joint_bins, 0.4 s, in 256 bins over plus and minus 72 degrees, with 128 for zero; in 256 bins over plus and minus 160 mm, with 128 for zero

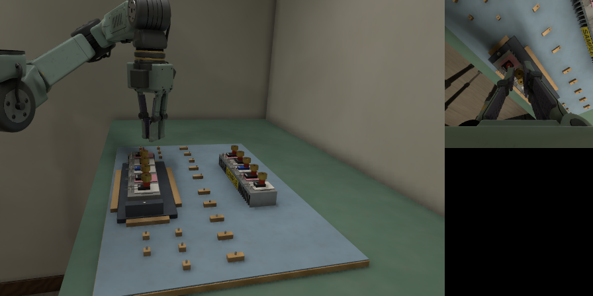R joints -44 110 64 130 58 95 -122, 500 -152 114, 0 0 -100, 49 -87 1, 16. Torso joints 570. Base. Camera 214 -783 292, 58 76 -29, 80 -60 5

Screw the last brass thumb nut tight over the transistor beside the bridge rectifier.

121 127 128 134 128 126 119 23 128 128 128 128
